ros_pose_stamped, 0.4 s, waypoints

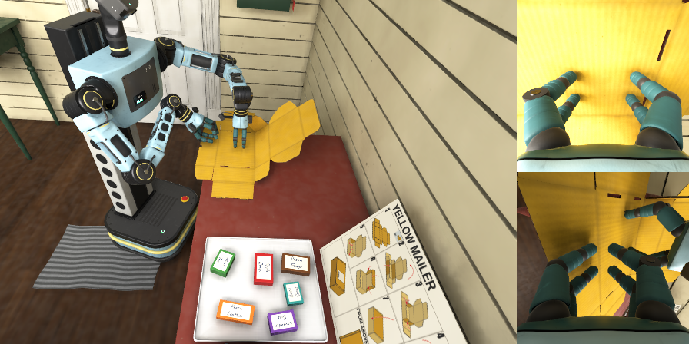R 360 79 813, 70 23 -68, 65 21 74, 14, tips 19 -15 131, 19 15 131, -19 15 131, -19 -15 131. L 468 124 797, 1 0 -100, -30 95 0, 71, tips 19 44 131, 19 -43 131, -19 -43 131, -19 44 131. Base. Camera 799 -848 1594, -17 70 -69, 95 30 8
right_pose: {position: {x: 0.3597, y: 0.0788, z: 0.8127}, orientation: {x: 0.538, y: 0.741, z: 0.327, w: 0.233}}
right_gripper: {position: 0.0141}
right_thumb: {thumb_x: 0.0186, thumb_y: -0.0154, thumb_z: 0.1310}
right_index: {index_x: 0.0186, index_y: 0.0149, index_z: 0.1310}
right_middle: {middle_x: -0.0186, middle_y: 0.0152, middle_z: 0.1311}
right_ring: {ring_x: -0.0186, ring_y: -0.0149, ring_z: 0.1306}
left_pose: {position: {x: 0.4676, y: 0.1240, z: 0.7966}, orientation: {x: -0.152, y: 0.988, z: 0.000, w: 0.003}}
left_gripper: {position: 0.0713}
left_thumb: {thumb_x: 0.0188, thumb_y: 0.0442, thumb_z: 0.1308}
left_index: {index_x: 0.0186, index_y: -0.0432, index_z: 0.1308}
left_middle: {middle_x: -0.0186, middle_y: -0.0434, middle_z: 0.1310}
left_ring: {ring_x: -0.0186, ring_y: 0.0439, ring_z: 0.1310}
base: {forward: 0.0000, left: 0.0000, turn_left: 0.000}

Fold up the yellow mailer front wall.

right_pose: {position: {x: 0.3267, y: 0.0355, z: 0.8232}, orientation: {x: 0.544, y: 0.749, z: 0.306, w: 0.222}}
right_gripper: {position: 0.0312}
right_thumb: {thumb_x: 0.0186, thumb_y: -0.0236, thumb_z: 0.1313}
right_index: {index_x: 0.0186, index_y: 0.0243, index_z: 0.1314}
right_middle: {middle_x: -0.0186, middle_y: 0.0243, middle_z: 0.1312}
right_ring: {ring_x: -0.0186, ring_y: -0.0232, ring_z: 0.1310}
left_pose: {position: {x: 0.4678, y: 0.1247, z: 0.7877}, orientation: {x: -0.153, y: 0.988, z: -0.005, w: 0.001}}
left_gripper: {position: 0.0730}
left_thumb: {thumb_x: 0.0188, thumb_y: 0.0442, thumb_z: 0.1312}
left_index: {index_x: 0.0186, index_y: -0.0454, index_z: 0.1309}
left_middle: {middle_x: -0.0186, middle_y: -0.0454, middle_z: 0.1309}
left_ring: {ring_x: -0.0186, ring_y: 0.0449, ring_z: 0.1310}
base: {forward: 0.0001, left: 0.0003, turn_left: 0.000}
